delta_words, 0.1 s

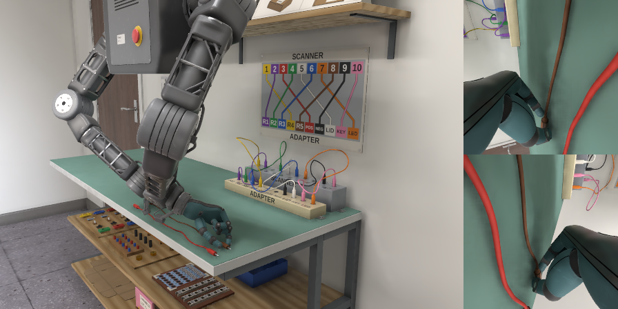R -24 434 955, 46 57 -68, 83 0 56, 2, tips 15 36 122, 15 63 124, 6 43 72, -10 40 64. L -279 434 1296, -52 56 65, -78 0 -62, 11, tips 14 -28 125, 15 -65 125, 6 -43 74, -10 -40 66. Base. Camera 444, 0 20 98, 100 0 0

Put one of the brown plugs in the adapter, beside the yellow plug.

R left 2 near 2 tipaway 0 close 2t501506498i502490497m500500497r500500497 L left 2 near 2 tipaway 0 close 8t501495500i501504500m500500499r500500500 B500500500
